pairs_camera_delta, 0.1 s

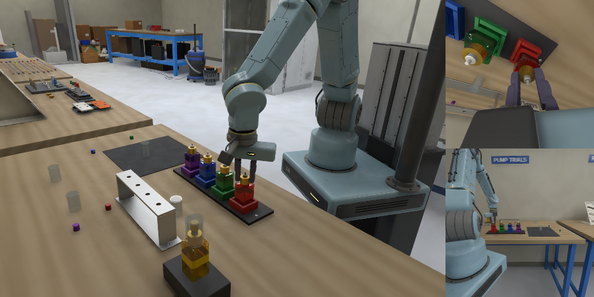R 42 65 746, -2 92 40, 98 10 -18, 22. Base. Camera 448, 2 -92 -40

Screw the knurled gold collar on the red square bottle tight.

position x=+1 y=-1 z=+2 rotation rx=-0.1 ry=+6.9 rz=+3.0 grip=+15 | base forward=+0 left=+0 turn_left=+0.0
